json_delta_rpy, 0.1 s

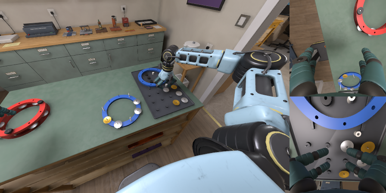R 485 -354 54, 0 1 -100, -4 -100 -1, 35, tips 19 -26 110, 19 25 110, -19 26 110, -19 -25 110. L 437 342 199, 0 0 -100, 98 -21 0, 112, tips 19 66 131, 19 -66 131, -19 -66 131, -19 66 131. Base. Head -26 49. Camera 123 -35 496, 59 -29 -76, -44 -90 0

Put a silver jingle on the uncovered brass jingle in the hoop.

{"right": {"position": {"x": 0.5, "y": -2.6, "z": -5.0}, "rotation": {"roll": -0.1, "pitch": -0.2, "yaw": -0.5}, "grip": 0.32}, "left": {"position": {"x": 0.1, "y": -0.4, "z": 0.1}}}
